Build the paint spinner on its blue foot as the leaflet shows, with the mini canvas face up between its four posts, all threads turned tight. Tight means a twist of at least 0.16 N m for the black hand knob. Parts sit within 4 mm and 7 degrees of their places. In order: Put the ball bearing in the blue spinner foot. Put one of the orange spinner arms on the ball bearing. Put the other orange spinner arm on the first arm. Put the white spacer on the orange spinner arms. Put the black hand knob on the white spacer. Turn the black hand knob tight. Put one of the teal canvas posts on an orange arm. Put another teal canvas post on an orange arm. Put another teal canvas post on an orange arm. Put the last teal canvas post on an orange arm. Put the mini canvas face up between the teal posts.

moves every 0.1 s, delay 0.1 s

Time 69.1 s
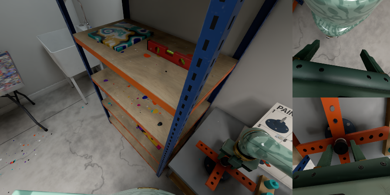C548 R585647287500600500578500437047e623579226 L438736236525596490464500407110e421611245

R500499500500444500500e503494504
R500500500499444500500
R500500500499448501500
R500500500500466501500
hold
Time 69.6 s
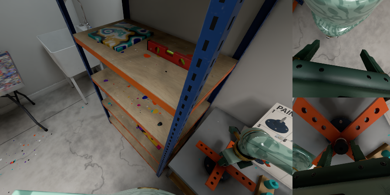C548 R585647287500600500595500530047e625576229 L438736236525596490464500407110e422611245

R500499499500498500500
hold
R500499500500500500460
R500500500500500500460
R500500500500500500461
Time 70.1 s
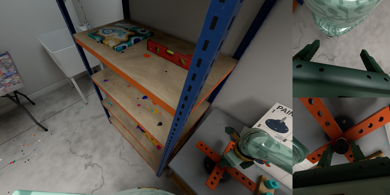C548 R585647287500600500591500541039e625575229 L438736236525596490464500407110e422611245

hold
R500500500500504500500e498504498
R500500500500523500500e497506497
R500500500501543500500
R500500500501554499500
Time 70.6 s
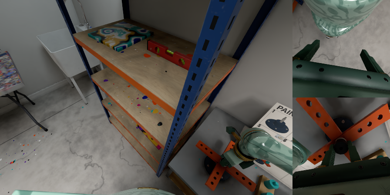C548 R585647287500600500596500530033e625576228 L438736236525596490464500407110e421611245

R500500500500556499500e495507496
R500500500500556499500
R501500500500556499500
R501500500500556499500e496507496
R501500500500556499500
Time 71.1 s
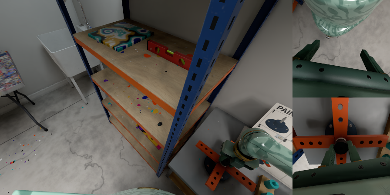C548 R585647287499600500577500437033e623579226 L438736236525596490464500407110e421611245

R501500500500556499500
R501500499500556499500e494507495
R502500499500556498500
R502500499500556498500e493509495
R501500499500556499500
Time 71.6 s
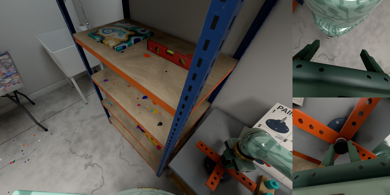C548 R585647287499600500488500401033e620582224 L438736236525596490464500407110e421611245

R501500498500556499500
R501500498500556499500e492508494
R501500498500556498500
R501500498500556498500
R501500497500556498500e491510495
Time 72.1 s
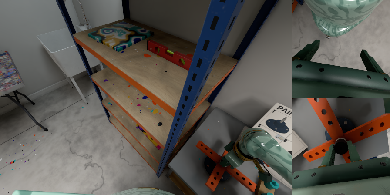C548 R585647287499600500410499457033e616587221 L438736236525596490464500407110e421611245

R501500497500556498500
R500500497500556498500
R500500497500556498500e489510496
R500500497499556499500
R500500497499556499500e487510496
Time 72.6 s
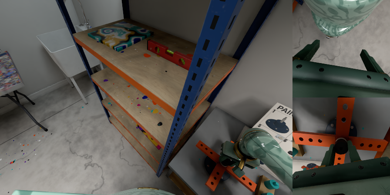C548 R585647287499600501416499554033e612591219 L438736236525596490464500407110e420611245

R500500497499556499500
R499500497499556499500
R499500497499552499514e487510497
R499500498499533499500
R499500498499513499500
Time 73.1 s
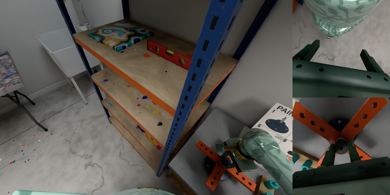C548 R585647287499600501498499600041e605596216 L438736236525596490464500407110e421611245

R500500500
R500500500500496500500
R500500500500477500500
R500499500500457500500e510493503
R500499500499446501500
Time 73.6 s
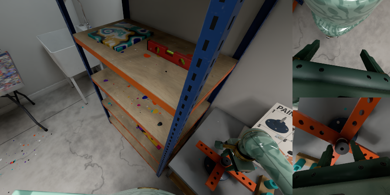C548 R585648287500600500498500600047e605596217 L438736236525596490464500407110e421611245

R500500500499444501500
R500500500500444501500e511490504
R500499500500444501500
R500499500499444501500e509492504
R500500500499444501500
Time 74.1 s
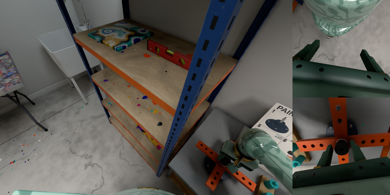C548 R585647287500600500415500553047e612591219 L438736236525596490464500407110e421611245

R500500500499444501500
R500499500500444500500e509491504
R500499500500444501500
R500500500500444501500e507493504
R500500500499444500500
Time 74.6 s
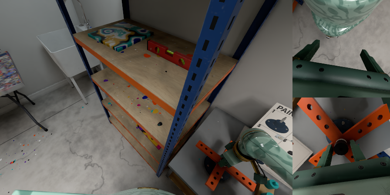C548 R585647287500600500406500466047e617586221 L438736236525596490464500407110e421611245

R500500500500444500500e506493504
R500499500500444501500
R500499500499444501500e506492504
R500500500499444500500
R500500500500444500500
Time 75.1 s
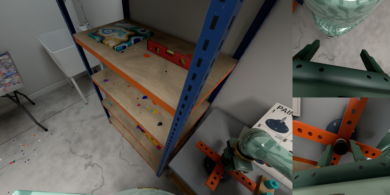C548 R585647287500600500488500401047e620582224 L438736236525596490464500407110e421611245

R500500500500444501500e505494503
R500499500499444501500
R500499500499444501500
R500499500500444501500e504494503
R500500500500444501500
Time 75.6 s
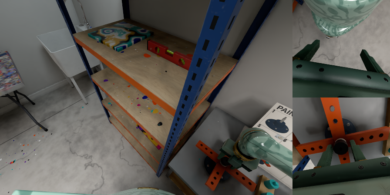C548 R585647287500600499578500437047e623578227 L438736236525596490464500407110e421611245

R499500499500444501500
R500500500500444500500
R500499500500448500500e502496503
R500499500500467500500
R500500499500487500500
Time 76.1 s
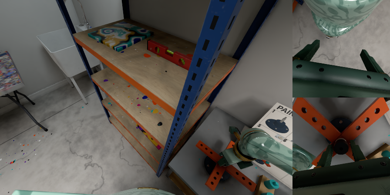C548 R585647287500600500595500530047e625576228 L438736236525596490464500407110e421611245

hold
R500500500
R500499500500500500460
R500499500500500500460
R500500500500500500460
